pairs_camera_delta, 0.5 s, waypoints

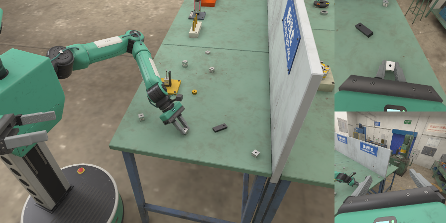R -267 30 584, 96 -17 20, 25 33 -91, 110. L 79 82 1201, 59 79 17, -61 58 -55, 23. Base. Camera 916, -6 -72 -69

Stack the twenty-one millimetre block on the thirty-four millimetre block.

R: position x=+0 y=+0 z=+0 rotation rx=+0.0 ry=+0.0 rz=-0.1 | L: position x=-17 y=-80 z=-20 rotation rx=-0.2 ry=-1.8 rz=-2.3 grip=-23 | base forward=+0 left=+0 turn_left=+0.0
